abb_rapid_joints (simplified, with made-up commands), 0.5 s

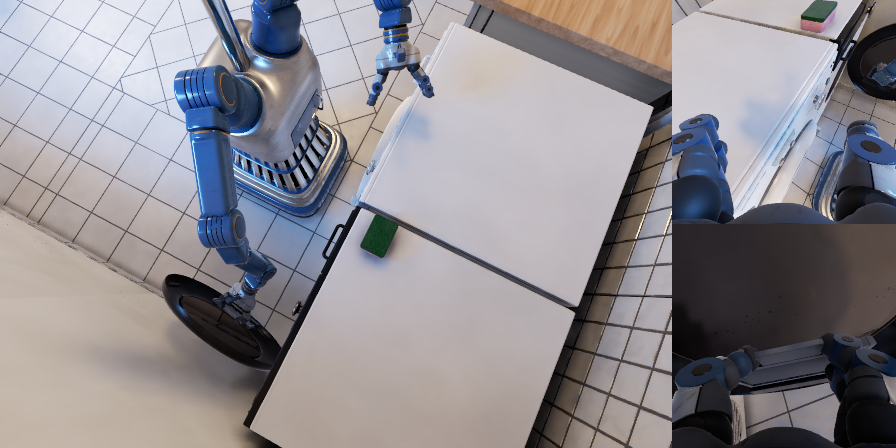R joints 59 83 -3 70 48 -60 90, 233 -692 468, -19 -86 -48, -93 32 -20, 59, tips 0 -34 115, 18 41 117, -16 55 119. L joints -23 12 -21 132 -96 -26 134, 446 54 925, 49 -64 -60, -82 -56 -7, 115, tips 0 72 116, 15 -71 117, -15 -71 117. Torso joints 27. Camera 529 -443 1731, -9 15 -98, 89 45 -1
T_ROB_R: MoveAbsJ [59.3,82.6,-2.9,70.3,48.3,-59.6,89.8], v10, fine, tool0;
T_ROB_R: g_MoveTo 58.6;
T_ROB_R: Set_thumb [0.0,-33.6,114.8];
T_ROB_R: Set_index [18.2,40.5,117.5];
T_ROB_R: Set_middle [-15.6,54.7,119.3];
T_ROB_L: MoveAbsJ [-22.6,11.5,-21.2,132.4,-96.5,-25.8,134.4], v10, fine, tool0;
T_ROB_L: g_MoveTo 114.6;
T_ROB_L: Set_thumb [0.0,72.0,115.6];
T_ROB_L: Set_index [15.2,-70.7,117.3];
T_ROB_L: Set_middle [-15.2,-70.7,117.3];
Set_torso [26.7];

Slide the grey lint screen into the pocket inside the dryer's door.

T_ROB_R: MoveAbsJ [59.5,85.1,-2.7,66.8,49.2,-59.2,88.8], v30, fine, tool0;
T_ROB_R: g_MoveTo 43.3;
T_ROB_R: Set_thumb [0.0,-20.2,110.1];
T_ROB_R: Set_index [14.4,18.3,111.3];
T_ROB_R: Set_middle [-15.6,55.1,119.3];
